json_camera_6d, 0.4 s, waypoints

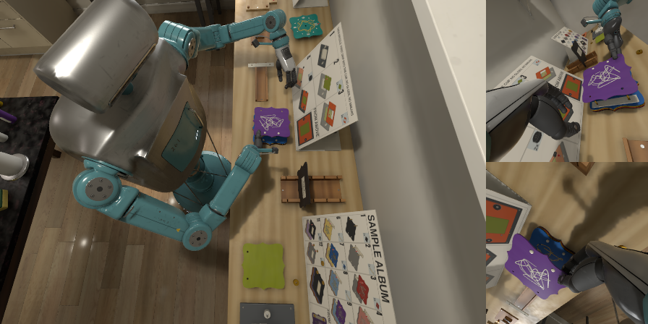R 64 -116 890, 14 -86 49, 5 50 86, 0, tips 16 41 123, 21 52 125, 6 52 125. L 172 -332 903, 9 48 88, -51 -73 45, 31, tips 15 -24 124, 21 -70 125, 4 -70 125. Base. Camera 1718, -6 -32 -95
{"right": {"position": [0.064, -0.116, 0.890], "rotation": [0.989, 0.096, -0.114, 0.051, 0.501, 0.864], "gripper": 0.000, "thumb": [0.016, 0.041, 0.123], "index": [0.021, 0.052, 0.125], "middle": [0.006, 0.052, 0.125]}, "left": {"position": [0.172, -0.332, 0.903], "rotation": [-0.855, 0.485, -0.180, -0.511, -0.734, 0.448], "gripper": 0.031, "thumb": [0.015, -0.024, 0.124], "index": [0.021, -0.070, 0.125], "middle": [0.004, -0.070, 0.125]}, "base": [0.000, 0.000, 0.000]}

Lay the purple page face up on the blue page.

{"right": {"position": [0.065, -0.112, 0.902], "rotation": [0.988, 0.097, -0.118, 0.054, 0.501, 0.864], "gripper": 0.000, "thumb": [0.020, 0.074, 0.105], "index": [0.019, 0.029, 0.113], "middle": [0.005, 0.040, 0.119]}, "left": {"position": [0.177, -0.329, 0.948], "rotation": [-0.881, 0.463, -0.099, -0.453, -0.761, 0.465], "gripper": 0.033, "thumb": [0.015, -0.023, 0.124], "index": [0.021, -0.071, 0.125], "middle": [0.004, -0.071, 0.125]}, "base": [0.000, 0.000, 0.000]}
